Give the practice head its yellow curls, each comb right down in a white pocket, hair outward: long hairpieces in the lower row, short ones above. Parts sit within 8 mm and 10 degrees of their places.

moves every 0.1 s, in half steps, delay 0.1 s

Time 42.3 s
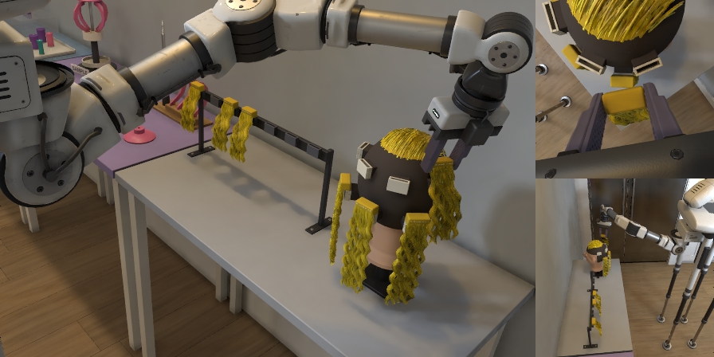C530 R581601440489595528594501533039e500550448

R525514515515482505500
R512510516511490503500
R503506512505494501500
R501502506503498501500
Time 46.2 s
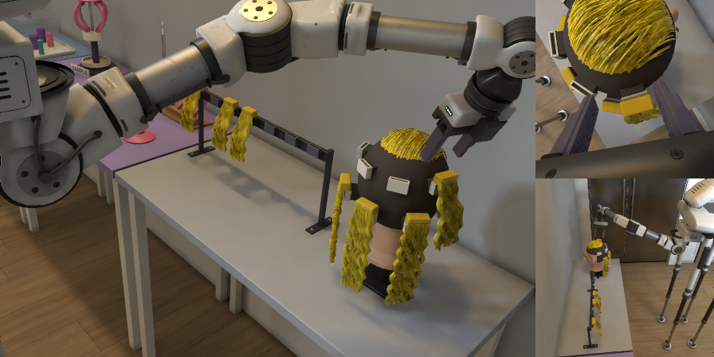C530 R581598451484591539592500538059e504550443

R430462577500530500500
R428478581500530500500
R425488585500530500500e400490579
R425500585498530501500e402516581
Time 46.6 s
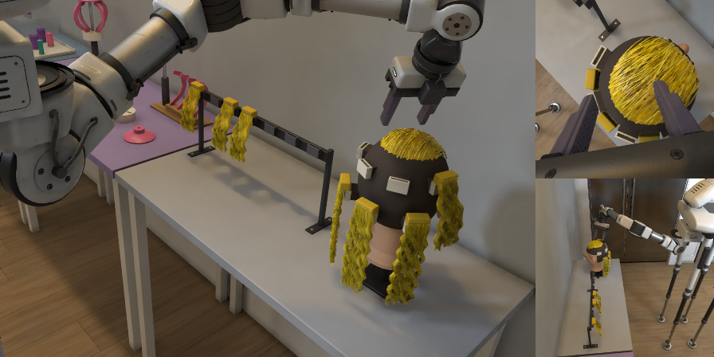C530 R566591467493591542598500517059e484540459

R426510587498530501500e401528576
R428518586500528500500e400522563
R429522583500528500500e399522554
R430526582500528500500e403544552
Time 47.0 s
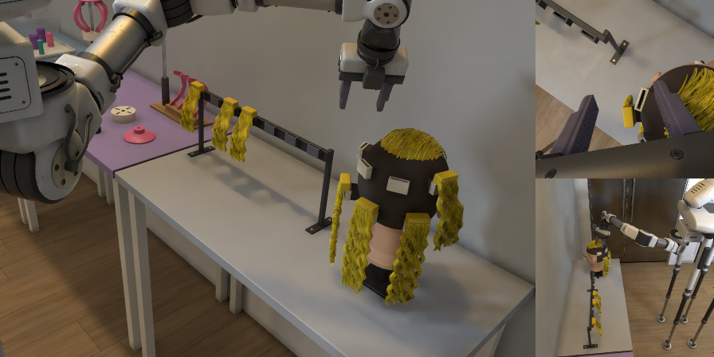C530 R548594486503591542600500493059e458545477

R429530583500528500500e401550546
R429532583500526500500e401540534
R430528582500526500500e402532524
R430528582500528500500e404530516
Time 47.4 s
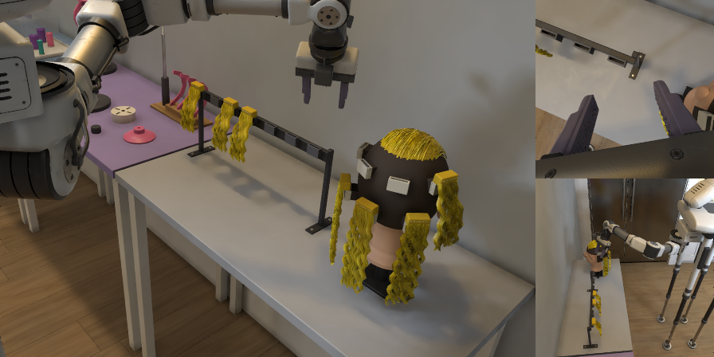C530 R535599501510591540597500476059e442552483

R429530583500528500500e406532510
R429530583500528500500
R430530582502528499500
R430530582502528499500
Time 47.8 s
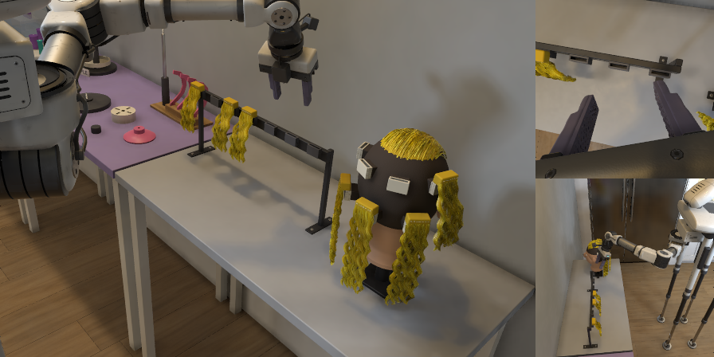C530 R520605518518591537590500457059e422559485

R430530582500528500500
R431530584500528500500
R432532581501528502500
R436534576501526502500
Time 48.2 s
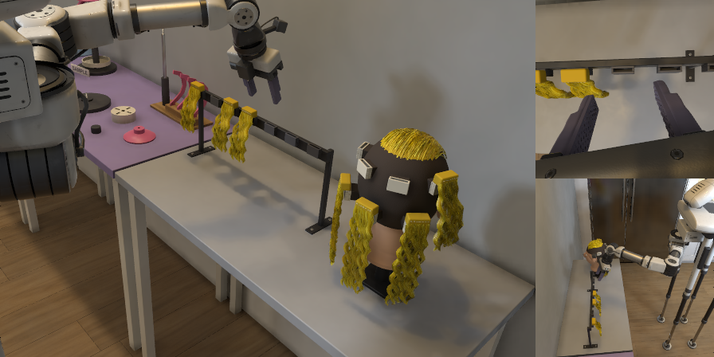C530 R504612537526591533578500437059e405569484

R445532568500522500500
R462530553502516499500
R477524535502510499500
R491514517500506500500
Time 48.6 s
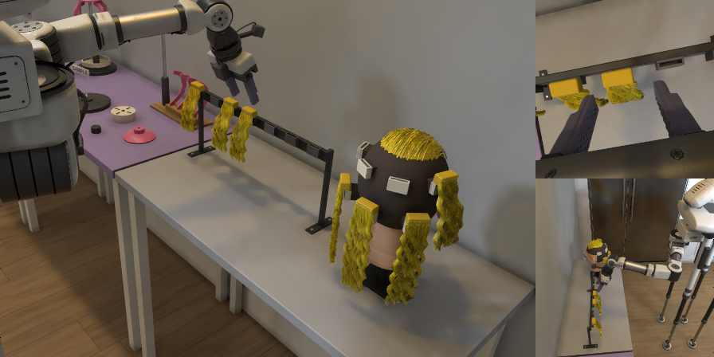C530 R495618548530591530570500428059e401574483

hold
hold
R500500500
R501502502
R505512504
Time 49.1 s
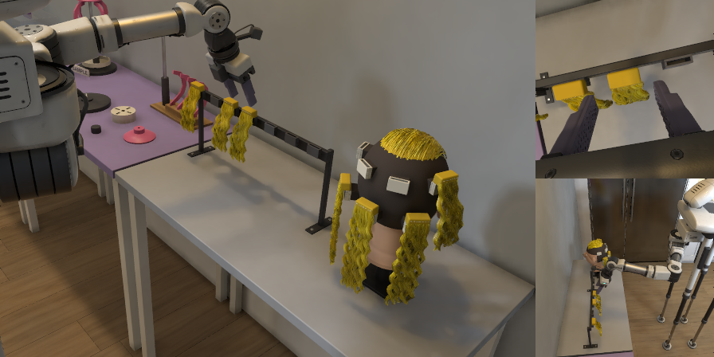C530 R494619549531591529569500427059e401576483

R510522508
R514536512
R517546516
R515544514
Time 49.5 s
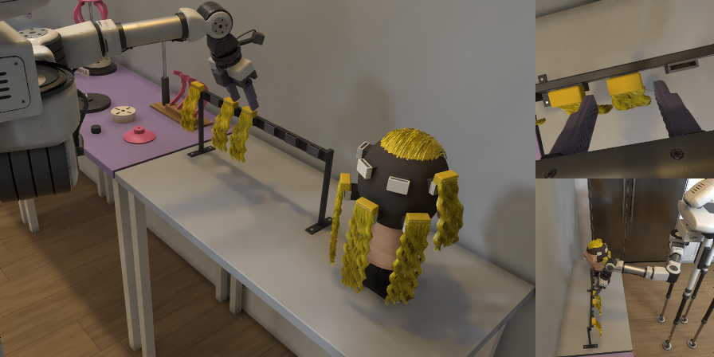C530 R496623551531591529569500427059e403578484

R513532511
R506516506
hold
hold
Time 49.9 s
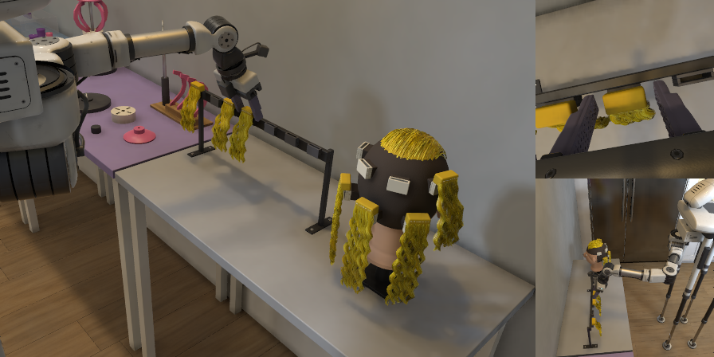C530 R499631553531591529569500427059e406581485

R500500500500500500460
R500500500500500500460
R500500500500500500460
hold
R500500500500500500460
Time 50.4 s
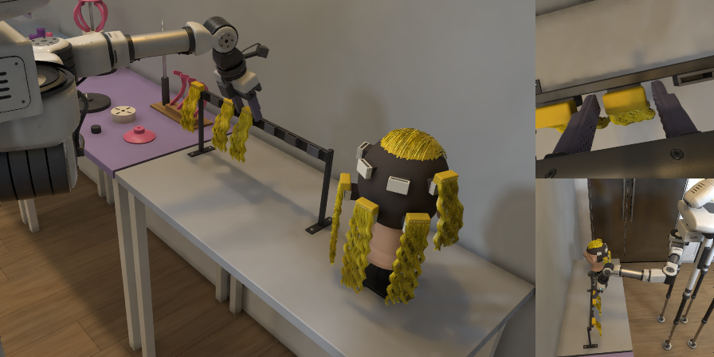C530 R499631553531591529569500427048e406581485

R500500500500500500490
R500500500500500500490
R500500500500500500490
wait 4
R500486500
R502470499
R502460496
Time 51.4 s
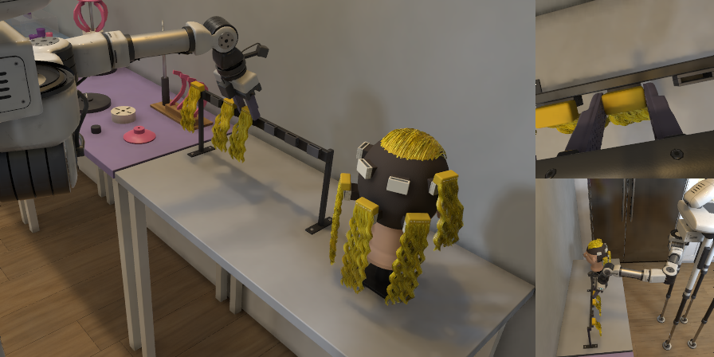C530 R499630553531591529569500427039e406581485

R504460488
R512464469500496500500
R520468448498494501500
R530472426498492504500
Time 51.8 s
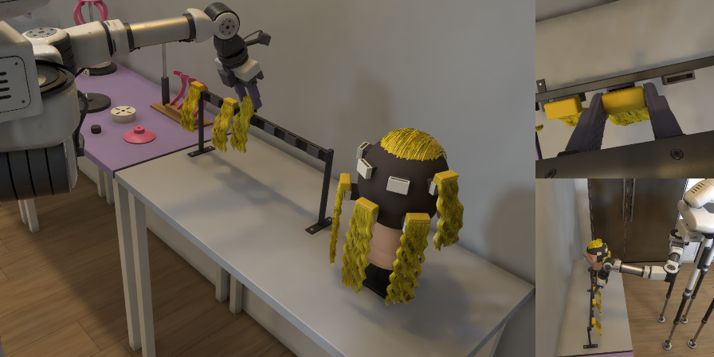C530 R500622550531591529569500428039e406577485

R537476410498492504500
R541478402498492504500
R540478401497490502500
R542480400497490502500e523480503
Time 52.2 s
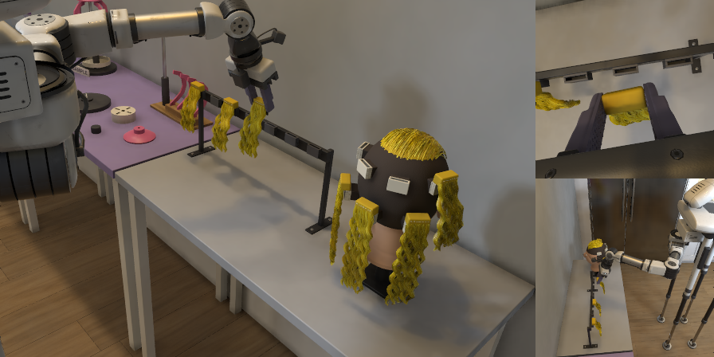C530 R508616530526592530574501433039e408569484

R543482401498490501500
R543482401497492502500
R543482401497492502500
R543482401497490502500
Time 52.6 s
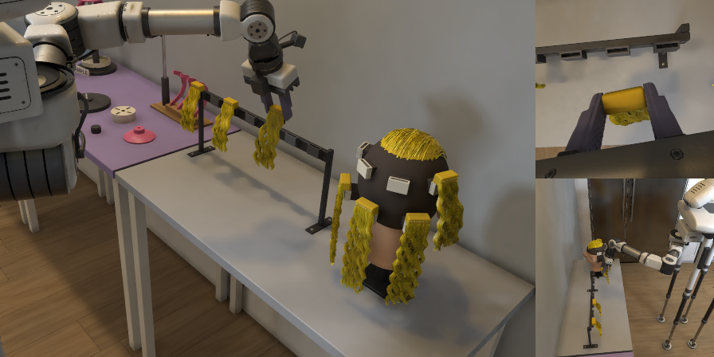C530 R517612512524592530578500438039e413566485

R543482401498490501500
R543482401498490501500
R543482401497490502500
R543482401497490502500
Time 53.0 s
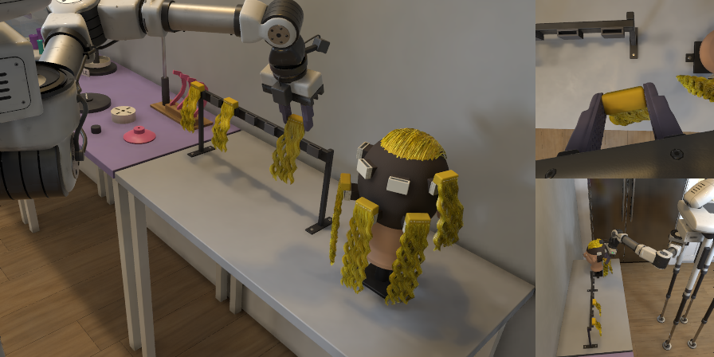C530 R526609492521593531582500443039e424559485

R545482400497492502500
R546484402498492501500
R549484403498490501500
R552486405498490501500
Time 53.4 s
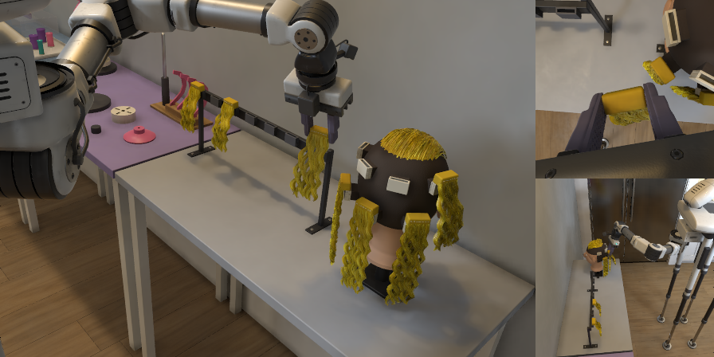C530 R537605469517594530587500450039e444552483

R556488408498490501500e596486473
R561492412500490500500e599490466
R568494419503490498500e598488457
R576498436507490496500e593492453
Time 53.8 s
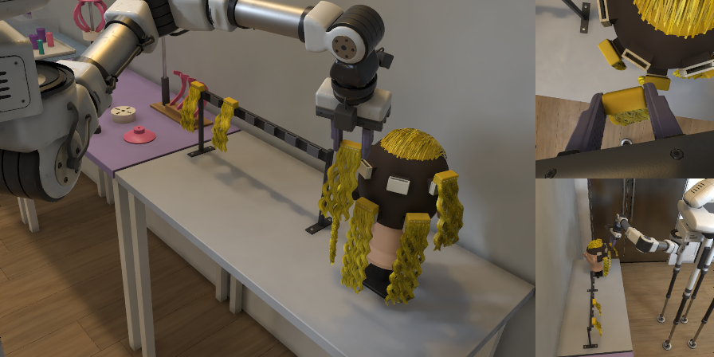C530 R547602452514594531590501456039e460550478

R575502454510490494500
R562506479510492494500
R543506497507496496500
R521504504
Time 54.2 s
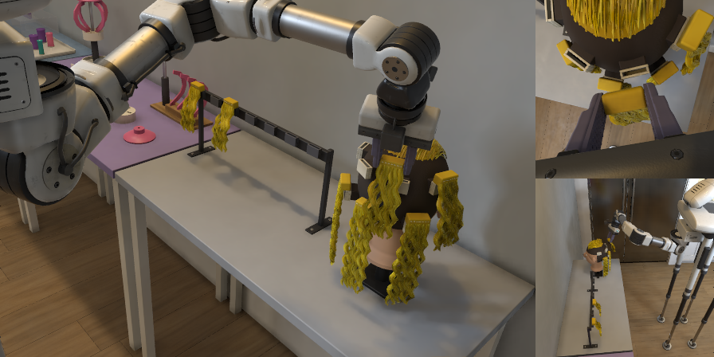C530 R562603442515591538593500463039e477548469

R507502503502500499500
hold
hold
R502502508
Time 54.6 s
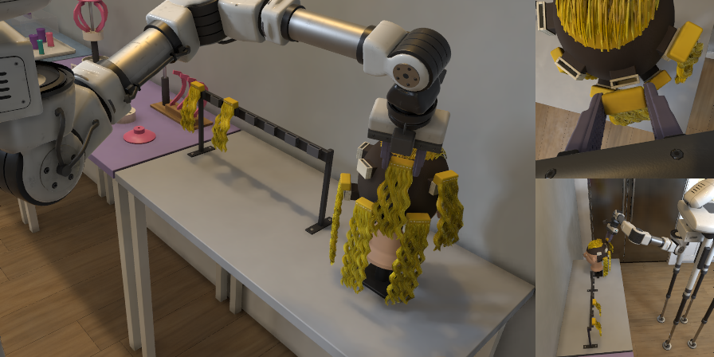C530 R565603443515591540593500463039e479549468

R507504515
R507506515
R503508510
R502508503
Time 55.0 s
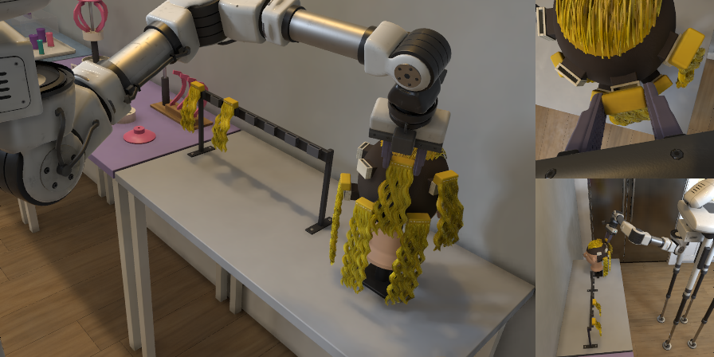C530 R566604445515591539593500463039e479549468

R501508502
R500510500
R500514500
R500518500
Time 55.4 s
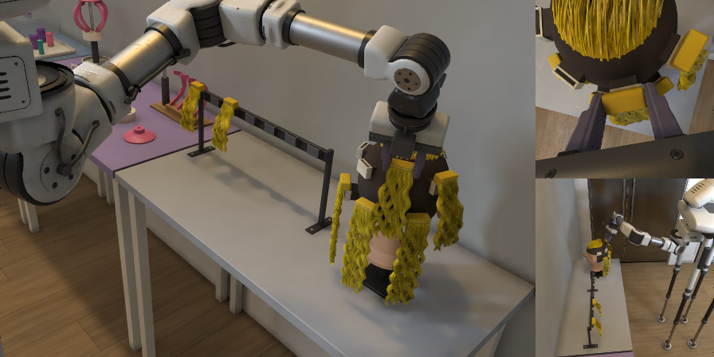C530 R566606445515591539593500463039e479550468

R500522500
R500520500
R500514500
hold
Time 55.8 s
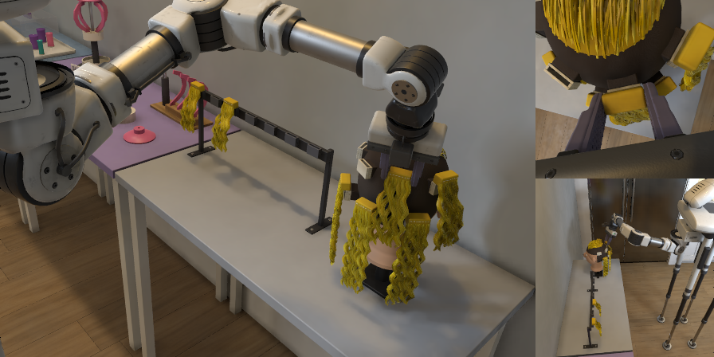C530 R566610445515591540593500463039e480552469

R500502500
hold
hold
R500502500500500500520
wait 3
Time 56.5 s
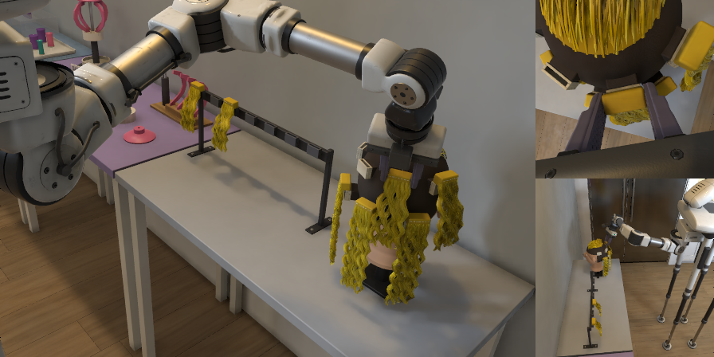C530 R566611445516591540593500463048e480552469

hold
hold
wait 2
R497486495
R492470491
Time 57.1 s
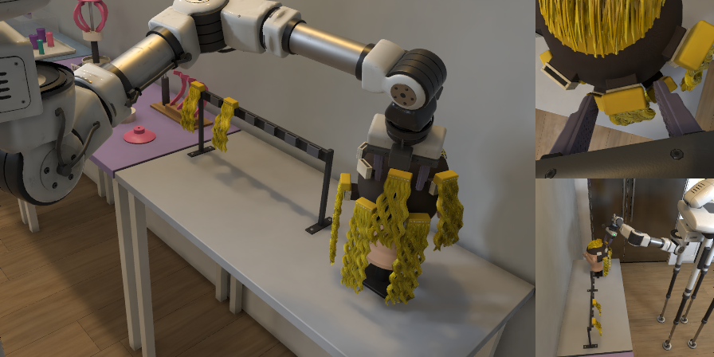C530 R566611445516591539593500463059e480552469

R482456497500502500500
R470454516500504500500
R455458546500506500500
R441470568500510500500e420506546
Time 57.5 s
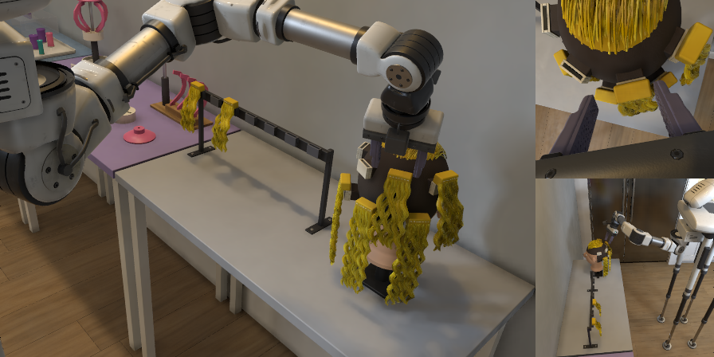C530 R563603445516590539592500462059e476548470

R434482584500510500500e410532557
R434496591500510500500e407536551
R435504593500510500500
R435510593501510502500
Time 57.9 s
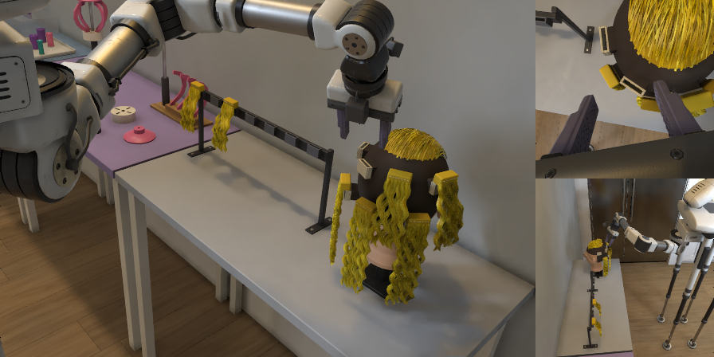C530 R550599461519591538589500455059e458552480

R437514592501508502500
R439516593500508500500
R439516596500508500500
R438516594500510500500
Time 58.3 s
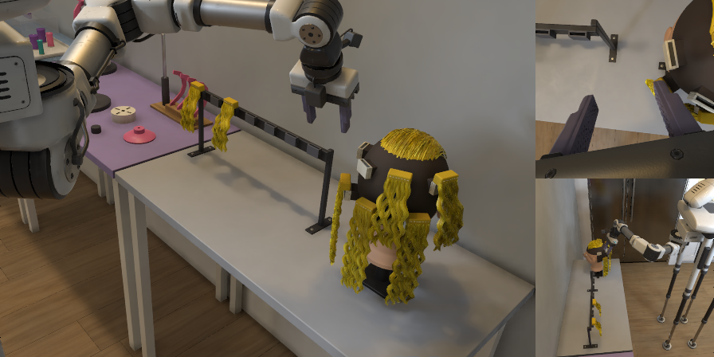C530 R536601481521590537586500449059e437556485

R439516593500510500500
R440516595500508500500
R439516596500508500500
R438518594500510500500
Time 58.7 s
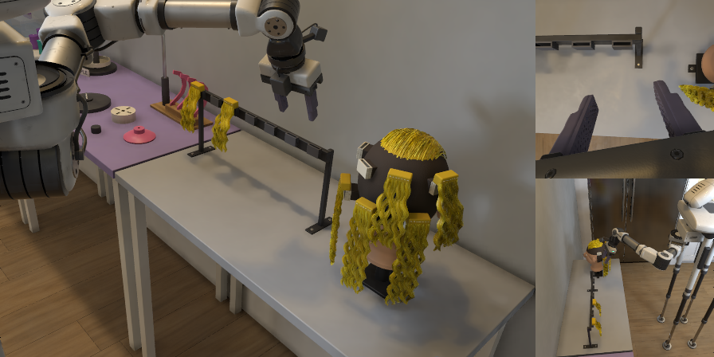C530 R523605500524591535583500444059e419562486

R439518593500510500500
R439518593500508500500
R439518593500508500500
R439518593501508502500
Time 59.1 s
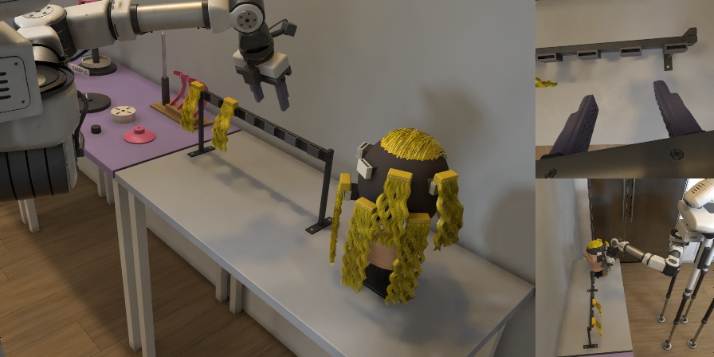C530 R510608520526591533579500438059e406568484

R440518595500510500500
R440518595500510500500
R440520595502510499500
R441520592502508499500
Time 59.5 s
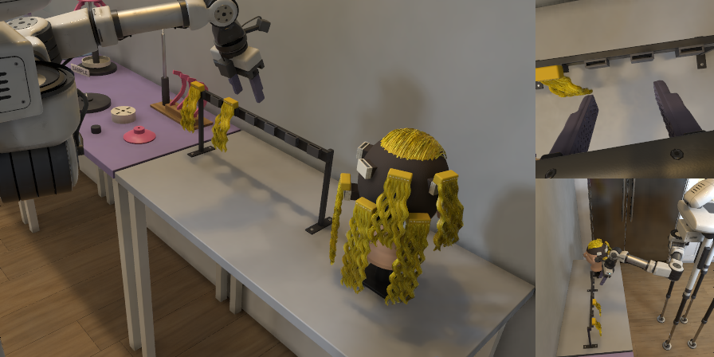C530 R497612539528591531574500433059e400573482

R445520587500508500500
R453522580500508500500
R469522561
R482520539
